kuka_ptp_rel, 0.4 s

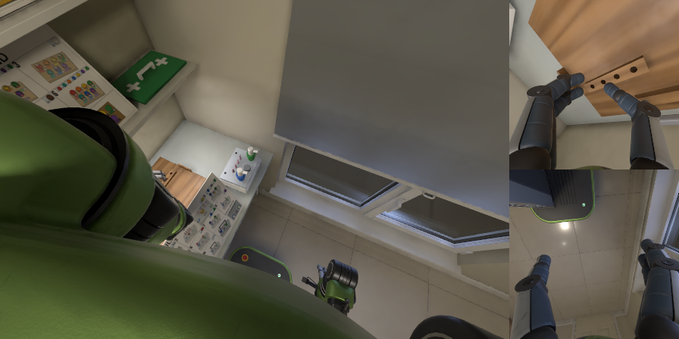R joints -1 -38 112 0 -108 1, 152 -219 119, 11 0 -99, 99 0 11, 126, tips 0 -75 146, 12 74 147, -12 74 147. L joints 70 11 72 -15 -70 -105, 266 653 124, 37 -14 -92, -67 64 -37, 28, tips 0 23 145, 12 -22 147, -12 -23 147. Torso joints 834. Base. Head 25 62. Camera 89 29 1041, 43 20 -88, 42 -91 0

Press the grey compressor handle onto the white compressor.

L: PTP_REL {A1 4.36, A2 0.05, A3 1.41, A4 0.94, A5 16.18, A6 -26.48}
